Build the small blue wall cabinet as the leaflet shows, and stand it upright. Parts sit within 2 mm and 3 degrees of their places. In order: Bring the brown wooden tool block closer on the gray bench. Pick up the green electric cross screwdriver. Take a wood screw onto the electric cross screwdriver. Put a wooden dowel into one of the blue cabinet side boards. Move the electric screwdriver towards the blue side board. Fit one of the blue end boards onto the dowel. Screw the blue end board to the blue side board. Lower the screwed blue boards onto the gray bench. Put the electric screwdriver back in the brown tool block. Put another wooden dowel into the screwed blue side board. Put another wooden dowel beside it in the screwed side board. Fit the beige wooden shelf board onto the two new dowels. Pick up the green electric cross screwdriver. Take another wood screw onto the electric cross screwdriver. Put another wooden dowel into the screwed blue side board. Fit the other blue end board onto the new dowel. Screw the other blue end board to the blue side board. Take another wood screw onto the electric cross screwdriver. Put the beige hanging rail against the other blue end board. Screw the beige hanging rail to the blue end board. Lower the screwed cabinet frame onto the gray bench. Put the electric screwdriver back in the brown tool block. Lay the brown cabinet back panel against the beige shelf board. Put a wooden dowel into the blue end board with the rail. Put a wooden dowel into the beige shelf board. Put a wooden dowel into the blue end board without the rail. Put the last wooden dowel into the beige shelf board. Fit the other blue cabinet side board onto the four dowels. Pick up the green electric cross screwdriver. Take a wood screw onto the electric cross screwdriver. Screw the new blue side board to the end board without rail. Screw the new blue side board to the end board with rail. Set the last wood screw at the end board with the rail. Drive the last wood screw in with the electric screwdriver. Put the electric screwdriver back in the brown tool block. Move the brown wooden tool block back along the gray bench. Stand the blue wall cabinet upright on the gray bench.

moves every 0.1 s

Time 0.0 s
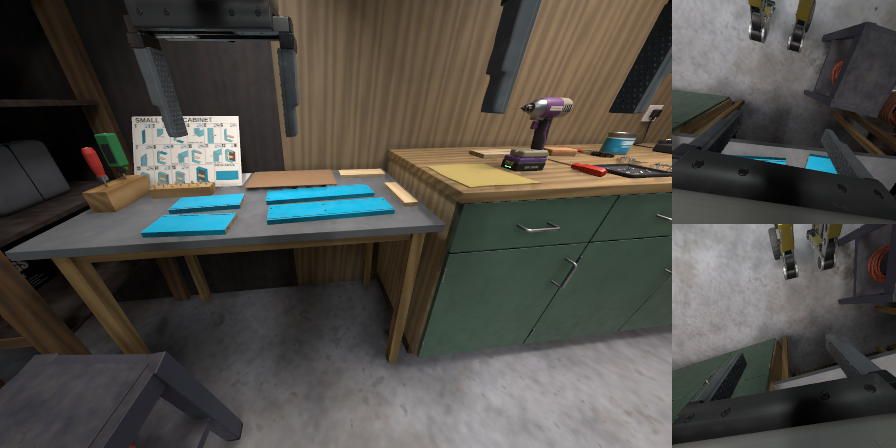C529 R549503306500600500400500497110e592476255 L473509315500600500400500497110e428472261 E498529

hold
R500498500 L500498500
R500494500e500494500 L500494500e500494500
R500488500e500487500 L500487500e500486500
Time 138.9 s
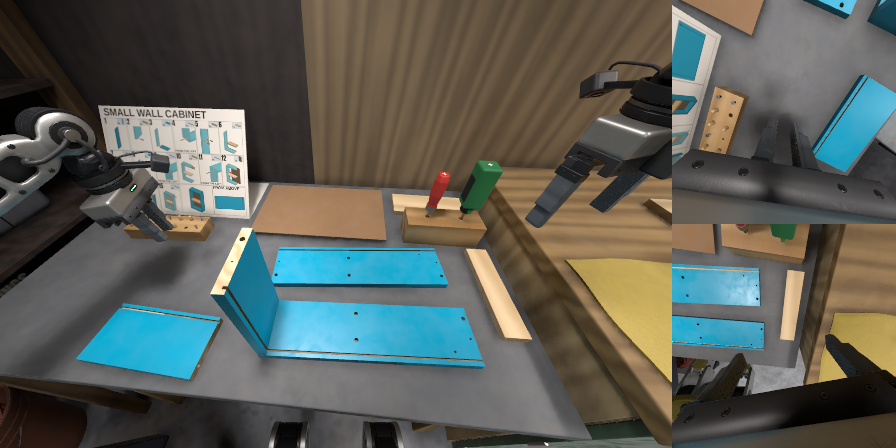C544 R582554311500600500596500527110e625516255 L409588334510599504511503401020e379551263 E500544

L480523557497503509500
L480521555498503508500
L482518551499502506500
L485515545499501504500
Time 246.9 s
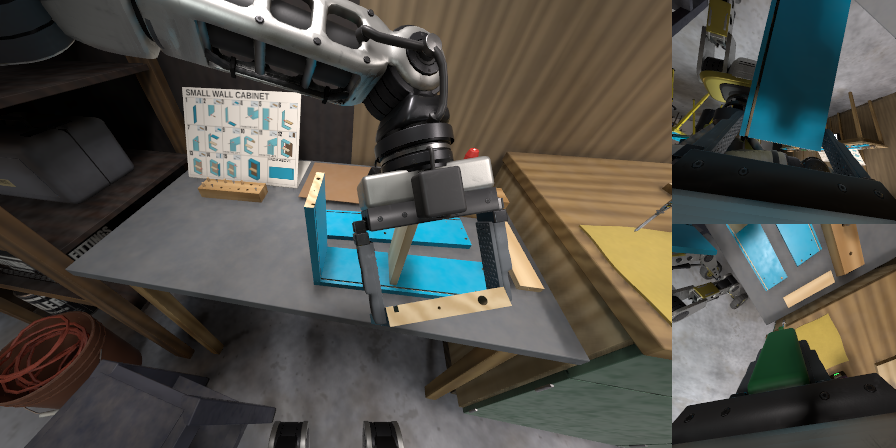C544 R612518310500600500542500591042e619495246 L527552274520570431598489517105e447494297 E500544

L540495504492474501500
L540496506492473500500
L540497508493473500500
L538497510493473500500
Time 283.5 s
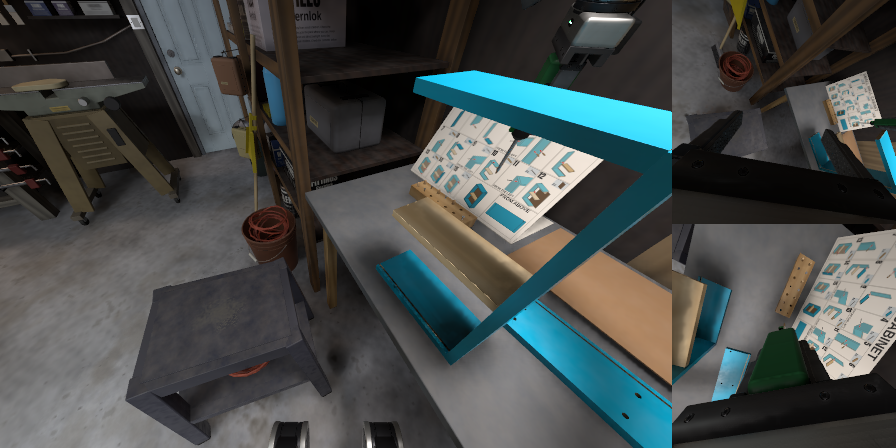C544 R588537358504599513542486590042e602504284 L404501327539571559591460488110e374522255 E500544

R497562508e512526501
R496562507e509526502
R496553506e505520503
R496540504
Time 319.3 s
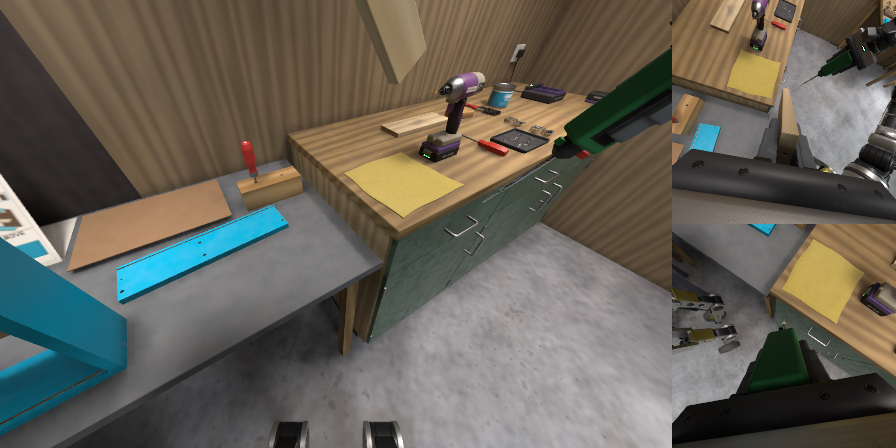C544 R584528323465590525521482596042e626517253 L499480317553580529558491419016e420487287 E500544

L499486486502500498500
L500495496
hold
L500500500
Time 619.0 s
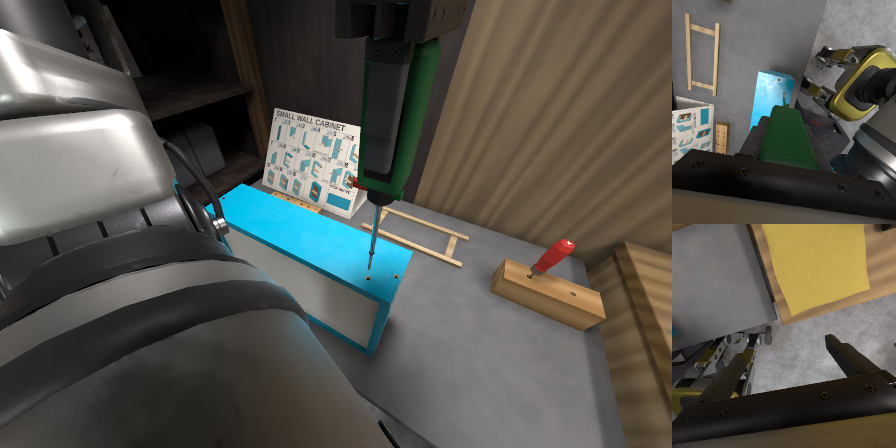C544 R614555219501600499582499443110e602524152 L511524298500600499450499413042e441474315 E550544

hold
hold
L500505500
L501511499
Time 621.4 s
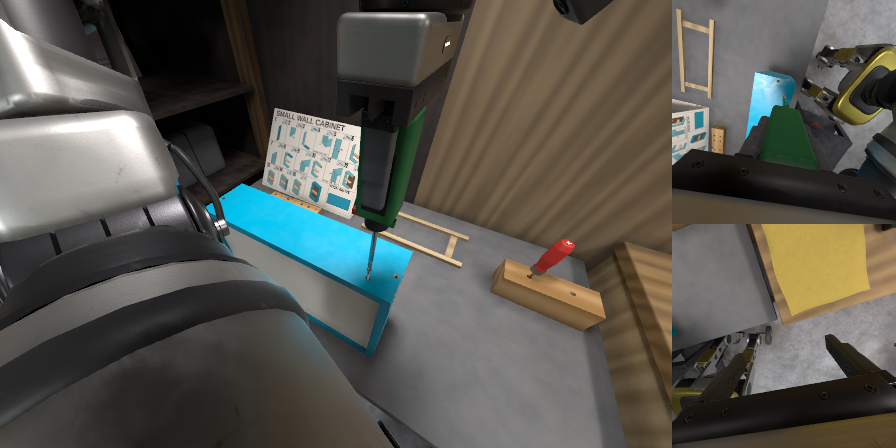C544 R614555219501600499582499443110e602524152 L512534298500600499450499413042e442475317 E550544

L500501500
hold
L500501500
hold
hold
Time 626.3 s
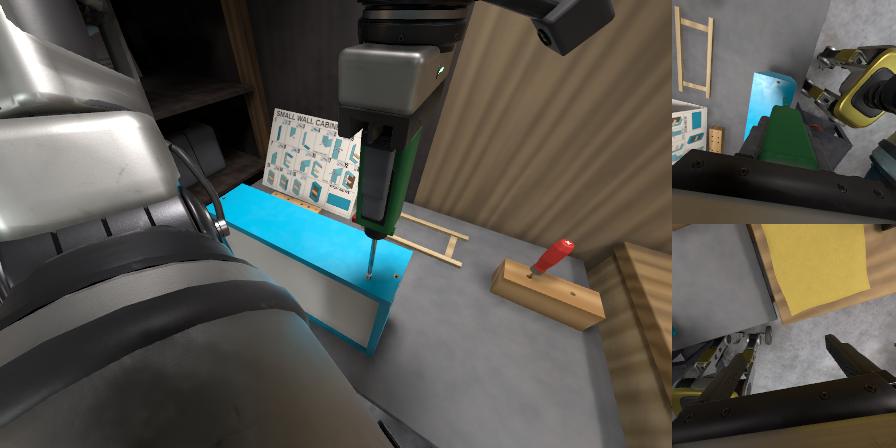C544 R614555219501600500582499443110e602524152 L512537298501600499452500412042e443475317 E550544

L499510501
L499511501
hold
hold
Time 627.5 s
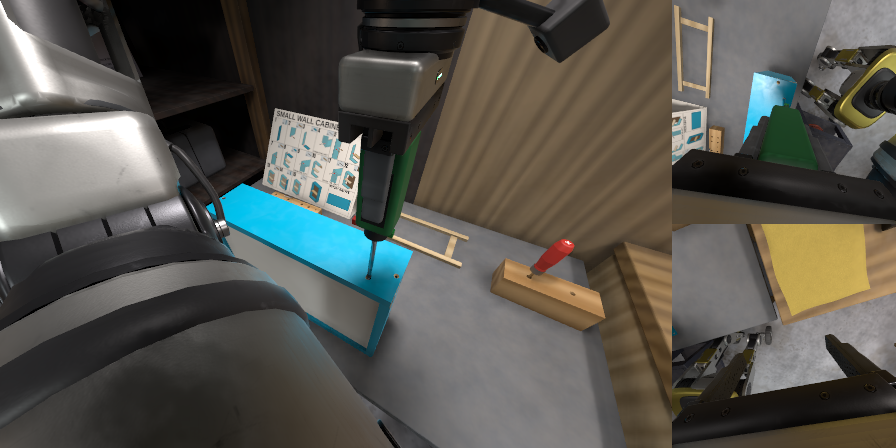C544 R614555219501600500582499443110e602524152 L512538298501600499452500412042e443475317 E550544

hold
L500511500
hold
hold
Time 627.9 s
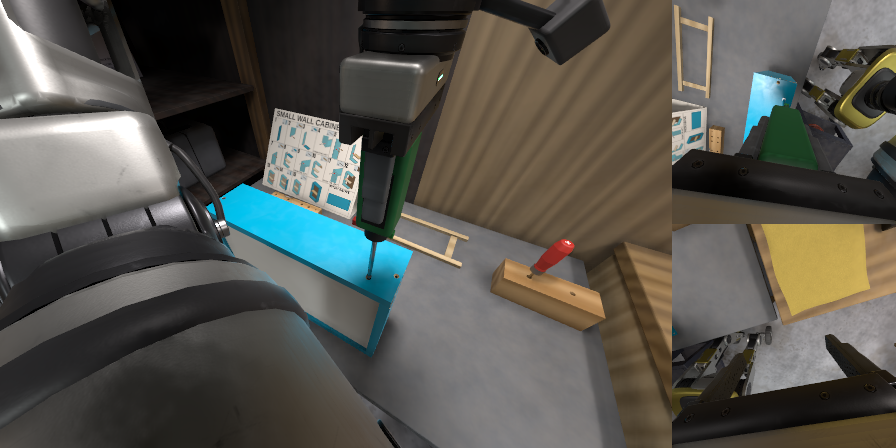C544 R614555219501600500582499443110e602524152 L512538298500600500452500412042e443475317 E550544

L499511501
hold
hold
hold
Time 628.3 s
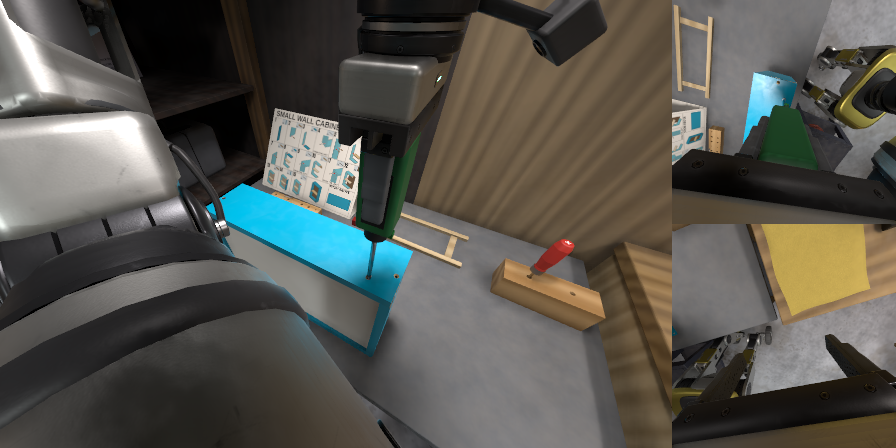C544 R614555219501600500582499443110e602524152 L512539298501600499452500412042e443475317 E550544

hold
hold
L500511501
hold
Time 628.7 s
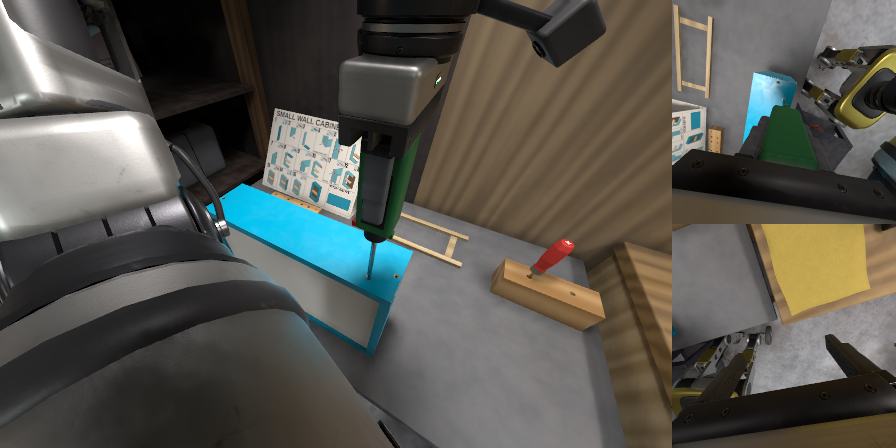C544 R614555219501600500582499443110e602524152 L512539298501600499452500412042e443475317 E550544

hold
L499511501
hold
hold
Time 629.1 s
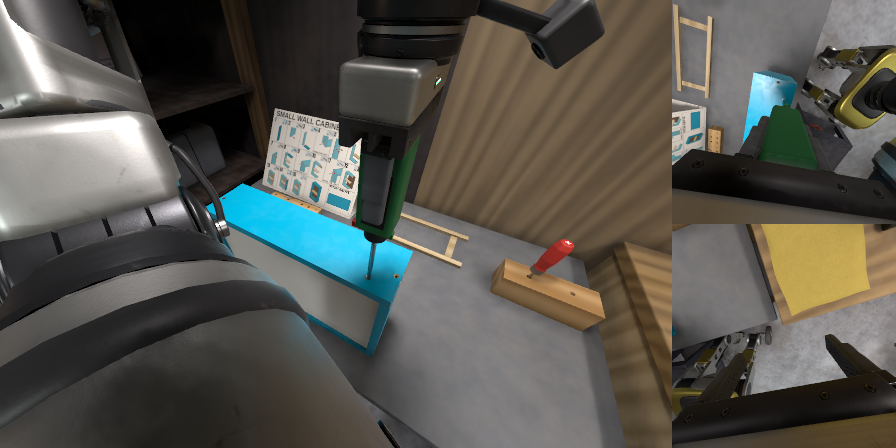C544 R614555219501600500582499443110e602524152 L512539298501600499452500412042e443475318 E550544

L500511501
hold
hold
hold
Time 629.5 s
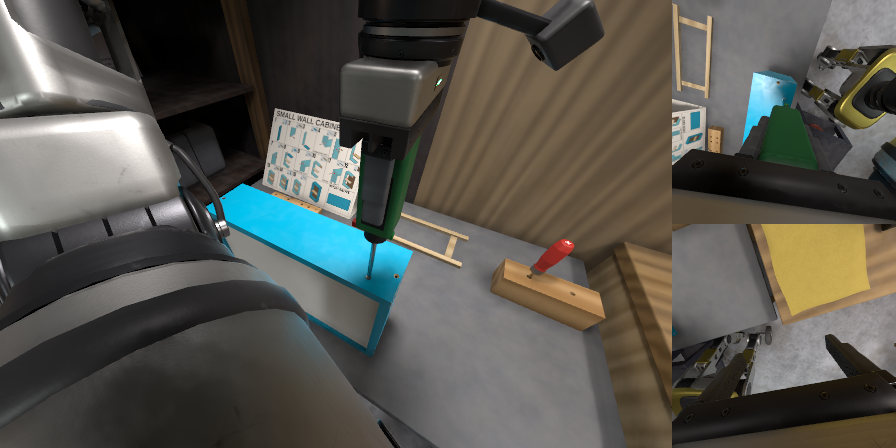C544 R614555219501600500582499443110e602524152 L512539298500600499452499412042e443475318 E550544

hold
hold
L499511501
hold
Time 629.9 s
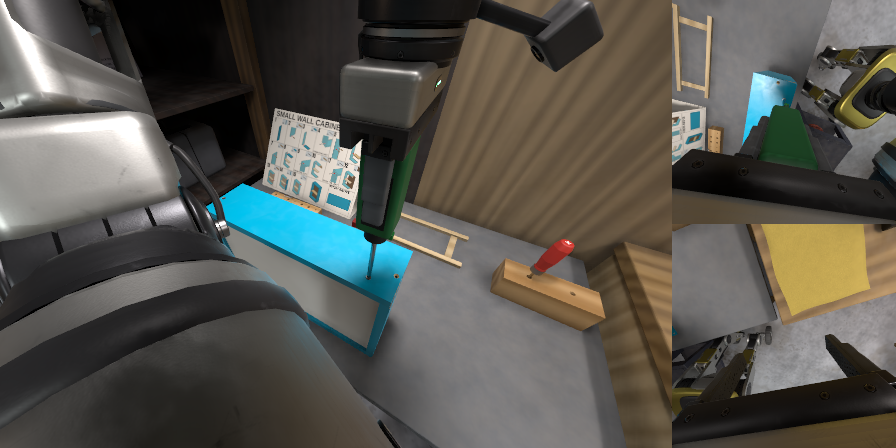C544 R614555219501600500582499443110e602524152 L512539298500600499452499412042e443475318 E550544

hold
hold
L500511501
hold
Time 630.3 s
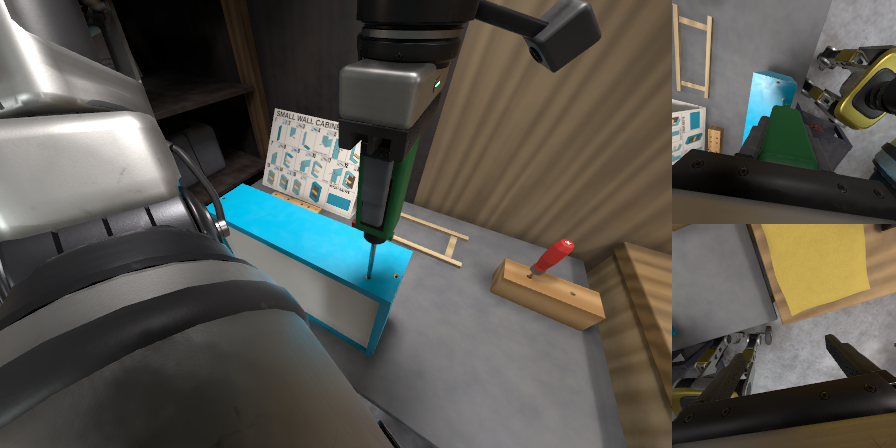C544 R614555219501600500582499443110e602524152 L512539298500600499452499412042e443475318 E550544

hold
hold
hold
hold
L499511501
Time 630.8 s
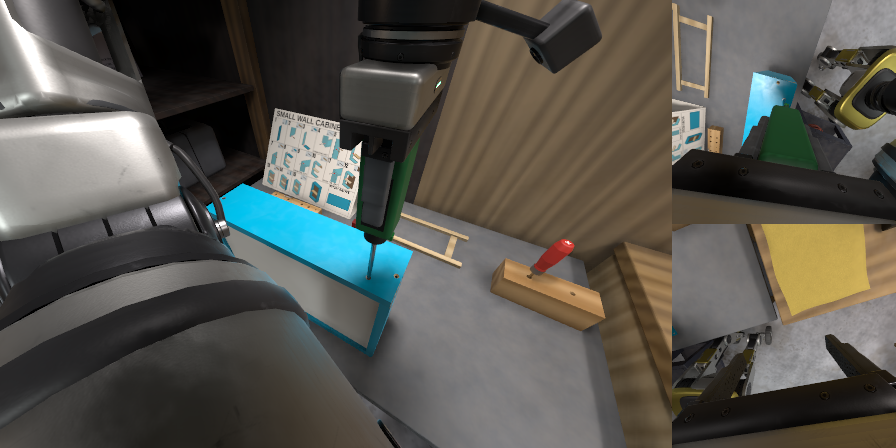C544 R614555219501600500582499443110e602524152 L512539298500600499452499412042e443475318 E550544

hold
hold
hold
hold
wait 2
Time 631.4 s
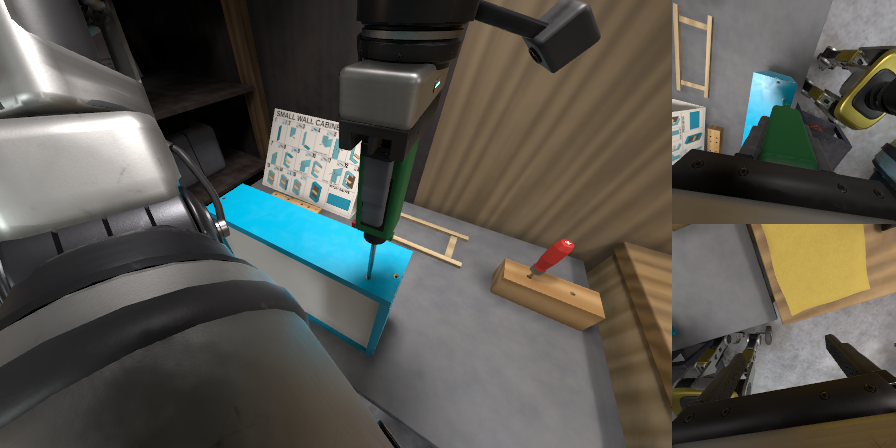C544 R614555219501600500582499443110e602524152 L512539298501600499453500412042e443475318 E550544

hold
hold
hold
hold
hold
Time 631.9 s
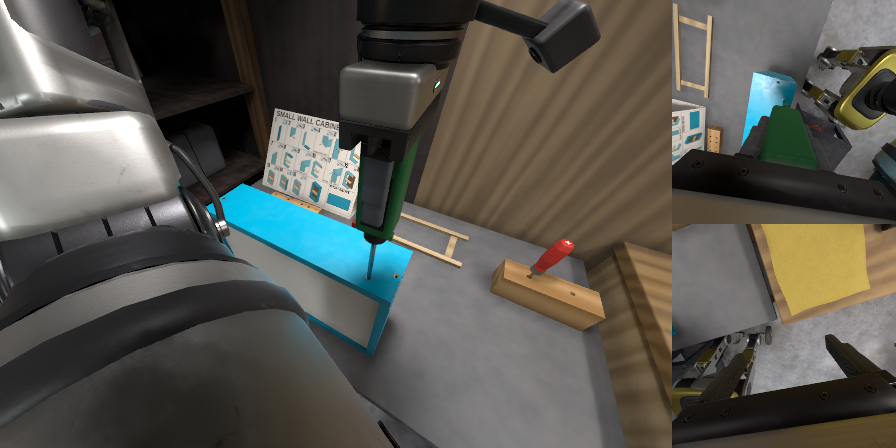C544 R614555219501600500582499443110e602524152 L512539298501600499453500412042e443475318 E550544

hold
hold
hold
hold
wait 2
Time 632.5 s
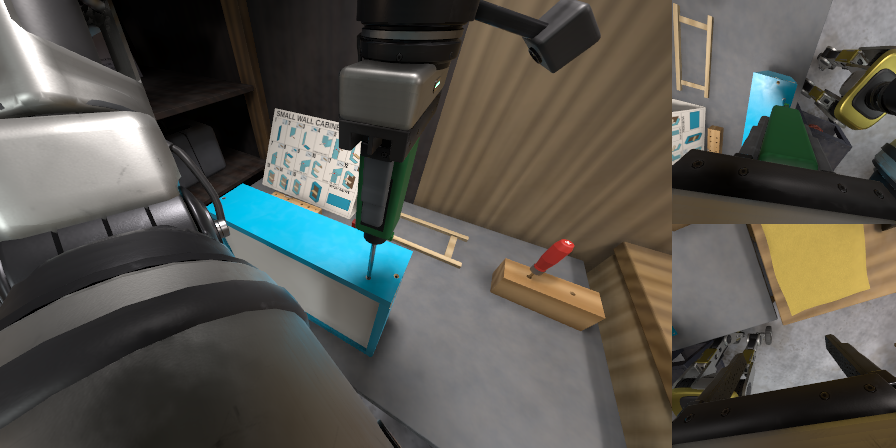C544 R614555219501600500582499443110e602524152 L512539298501600499453500412042e443475318 E550544

L500512501
hold
hold
R492499508502495504500 L499510501
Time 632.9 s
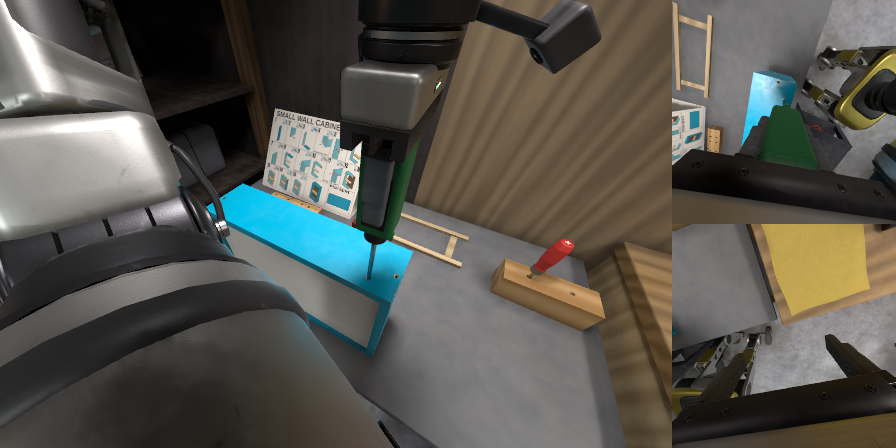C544 R614555219501600500582499443110e602524152 L512539298500600499453499412042e443475318 E550544

R482497516506489509500 L499507501
R470495525510483513500 L499503501
R461494532514479516497 L499498501
R454492537516476517500 L499492501
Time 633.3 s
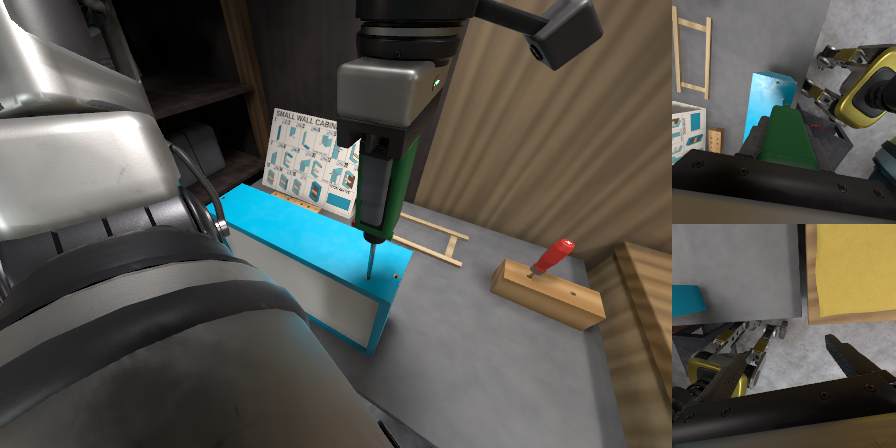C544 R604553226486599509590517460110e604524155 L512539298501600499451499413042e442476318 E550544

R450490539518476517494e507499513 L500485501
R448490540521477516500e507501515 L500477501
R448490541523478515494e507502516 L500473500
R447489542524480514500e508505519 L500476500
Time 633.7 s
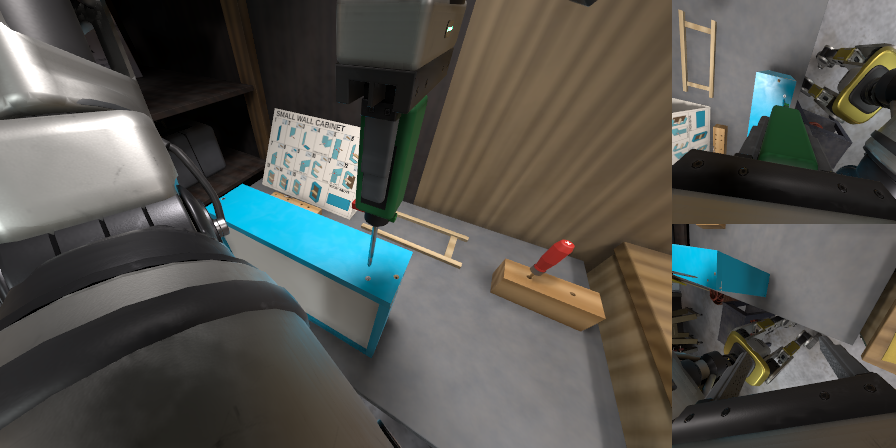C544 R581549245454585527588546507094e607524162 L511531298500600499450499413042e441475316 E550544

R446488542525481513494e509508525 L500482500
R447488542526482512500 L500490500
R448488542528484511493
R448488542530486511500
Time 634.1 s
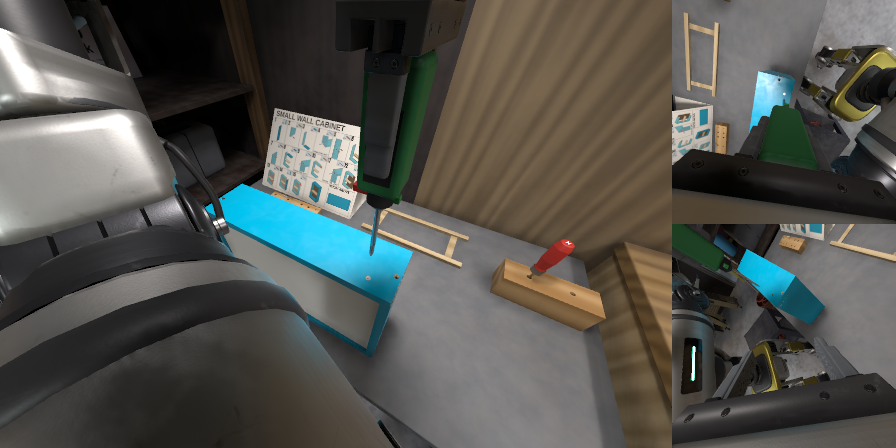C544 R558543263432562539573550547081e611529174 L511526298500600499450499413042e441474315 E550544

R449487541531487510495
R451487539531489509500
R452487538532491509500
R455487536533493509500
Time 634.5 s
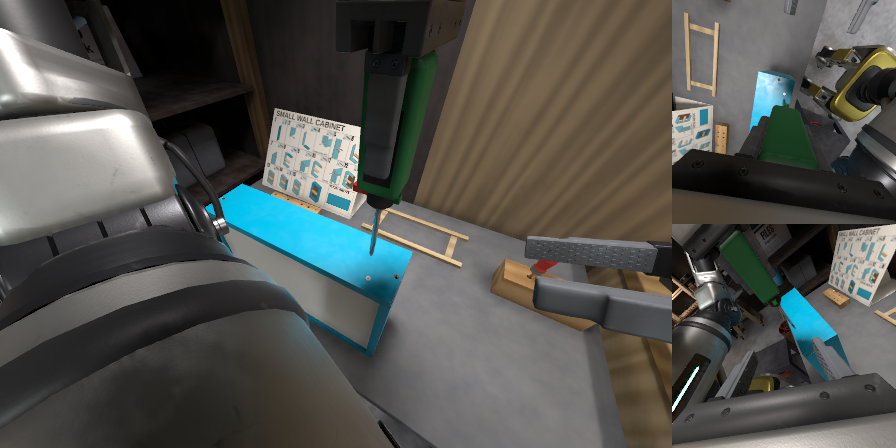C544 R537538280418532547556531577076e612541191 L511526298500600499450499413042e441474315 E550544

R459488533533495509500e489540540
R469490525527498507500e487535531
R479493517519500505500e487528522
R489496509511500503500
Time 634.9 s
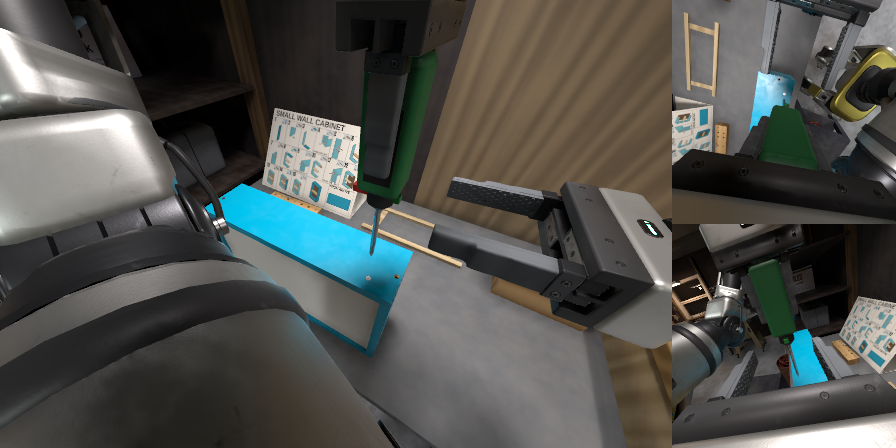C544 R523533291413504550550504587076e607555205 L511526298500600499450499413042e441474315 E550544

hold
hold
hold
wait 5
R500501500
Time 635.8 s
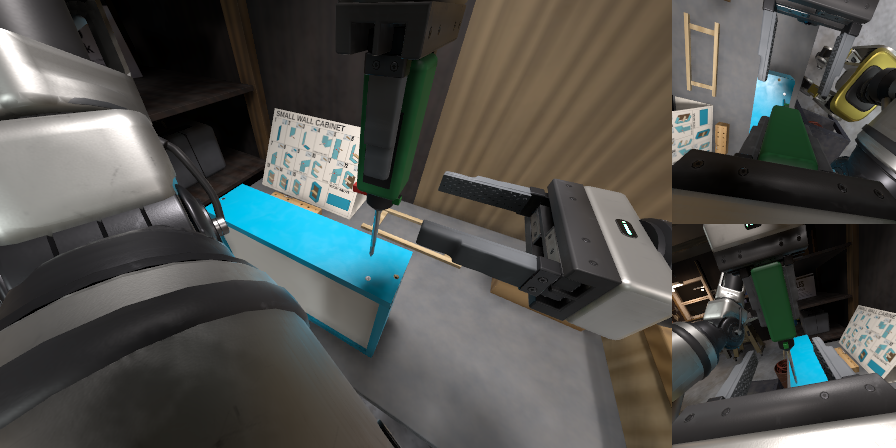C544 R522533291413501550550502587076e606557206 L511526298500600499450499413042e441474315 E550544

hold
hold
hold
R494499503
R486498507501500500500
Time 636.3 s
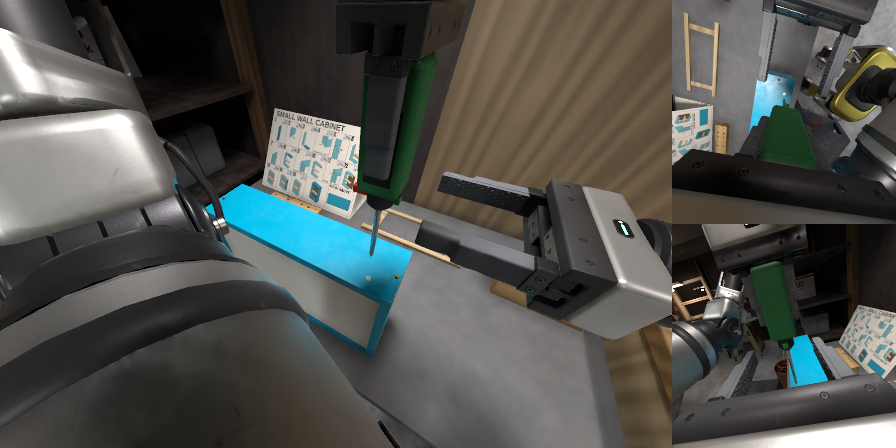C544 R521533292413501550550502587076e606557207 L511526298500600499450499413042e441474315 E550544

R478497512 L500499500
R473497515501500500500
R474497515
R478498512501500500500
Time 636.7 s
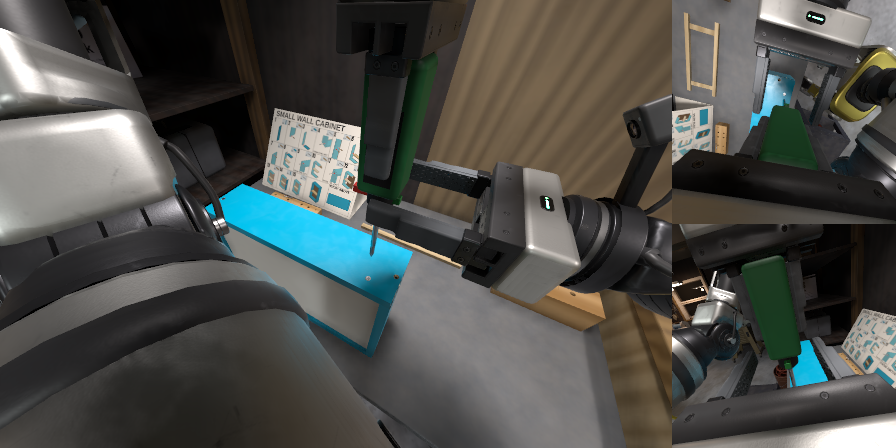C544 R511532298413501550550500587076e603553218 L512526298500600499450499413042e441474315 E550544

R484499509
R490500506
R495500503
hold
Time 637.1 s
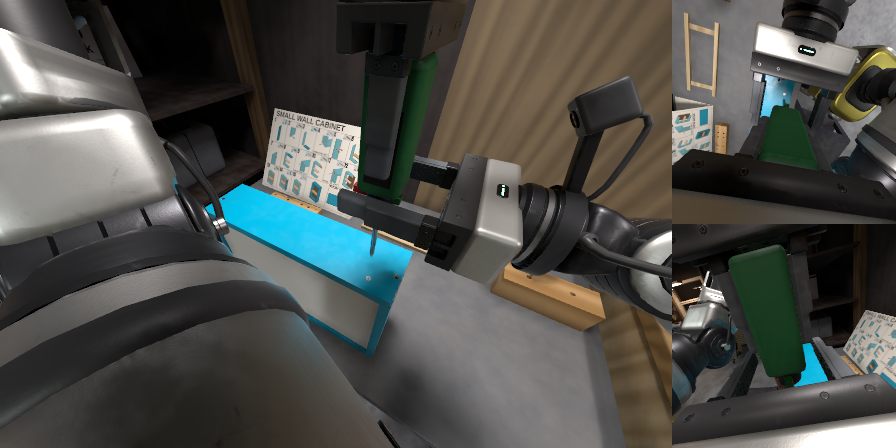C544 R506532300413500550550500587076e602550223 L512526298500600499450499413042e441474315 E550544

hold
R500500500500500500460
R500500500500500500460
R500500499500500500460
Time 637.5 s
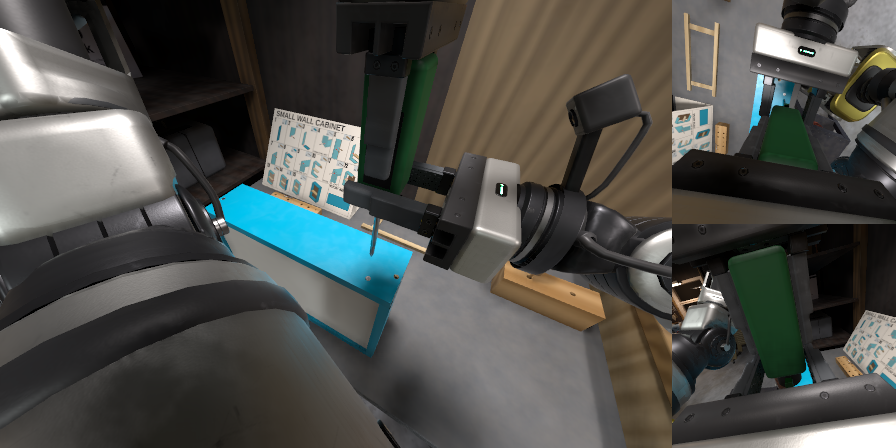C544 R506532301413500550550499587042e602550223 L511526298500600499450499413042e441474315 E550544

R500500498500500500460
R500500499500500500490
R500500499500500500490
R499500499500500500490
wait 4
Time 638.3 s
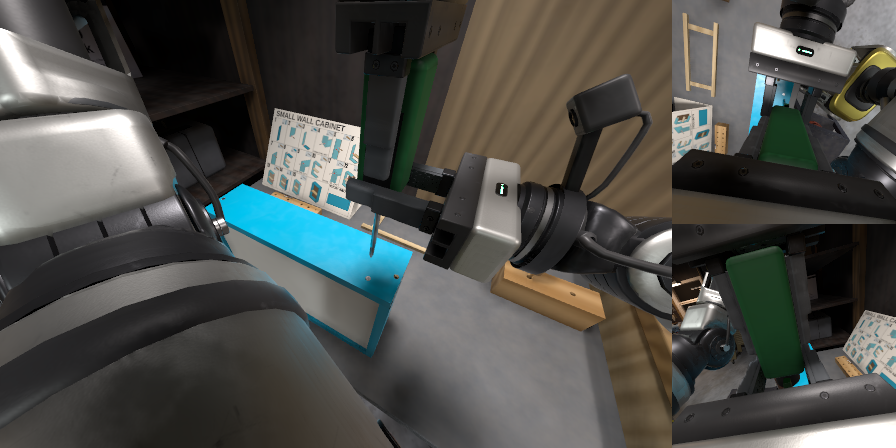C544 R506532301413500550550500587042e602550223 L511526298500600498450499413042e441474315 E550544

L500500501500500500529
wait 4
L500500500
hold
hold
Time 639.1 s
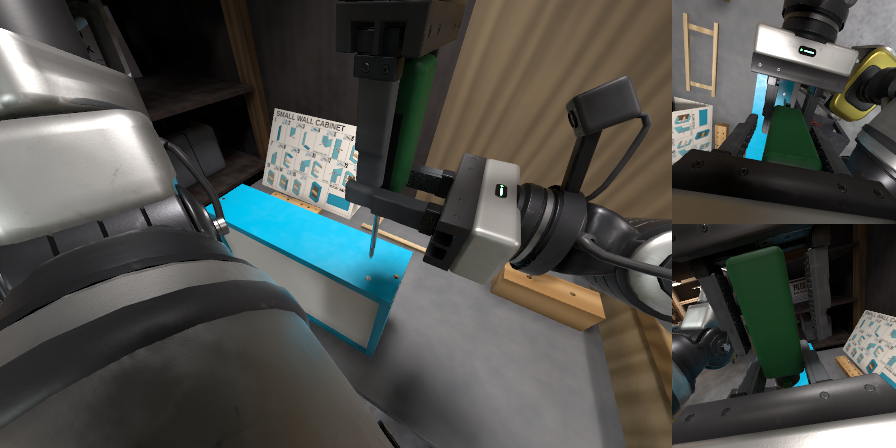C544 R506532300413501550550500587042e602550223 L511526298500600498450499413071e441474315 E550544

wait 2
L500497500
L500490500
R505499497 L495485503
R512499492 L486483508
